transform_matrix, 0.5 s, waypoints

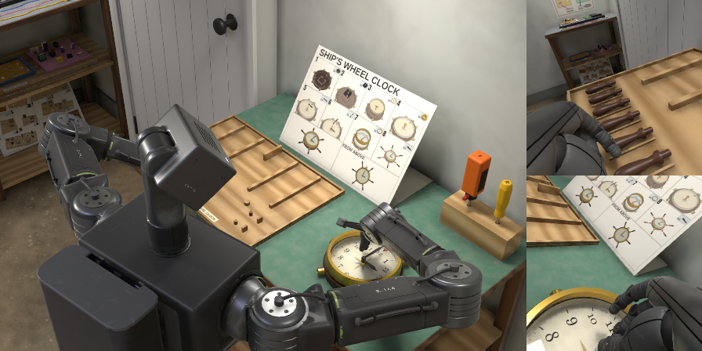R 560 -96 874, -6 20 -98, 95 31 0, 12, tips 13 35 105, 20 77 105, 5 43 106, -8 34 55, -18 33 50. L 525 390 844, 46 -10 -88, -21 -98 0, 12, tips 13 -22 104, 13 -56 105, 5 -37 62, -9 -33 55, -18 -33 50. Base. Camera -530 -652 2054, 61 48 -63, 61 -79 -1
right matrix: -0.302 0.951 -0.063 0.560 0.931 0.308 0.196 -0.096 0.206 0.000 -0.979 0.874; gripper: 0.012; thumb: 0.013 0.035 0.105; index: 0.020 0.077 0.105; middle: 0.005 0.043 0.106; ring: -0.008 0.034 0.055; little: -0.018 0.033 0.050
left matrix: 0.865 -0.209 0.456 0.525 -0.183 -0.978 -0.102 0.390 0.468 0.005 -0.884 0.844; gripper: 0.012; thumb: 0.013 -0.022 0.104; index: 0.013 -0.056 0.105; middle: 0.005 -0.037 0.062; ring: -0.009 -0.033 0.055; little: -0.018 -0.033 0.050
base: 0.000 0.000 0.000

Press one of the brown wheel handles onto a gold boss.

right matrix: -0.302 0.951 -0.063 0.560 0.931 0.308 0.196 -0.095 0.206 0.000 -0.979 0.874; gripper: 0.005; thumb: 0.012 0.036 0.105; index: 0.020 0.066 0.105; middle: 0.005 0.041 0.106; little: -0.018 0.033 0.049
left matrix: 0.865 -0.209 0.456 0.526 -0.183 -0.978 -0.102 0.394 0.468 0.005 -0.884 0.835; index: 0.013 -0.057 0.105; ring: -0.009 -0.033 0.056; little: -0.017 -0.033 0.050
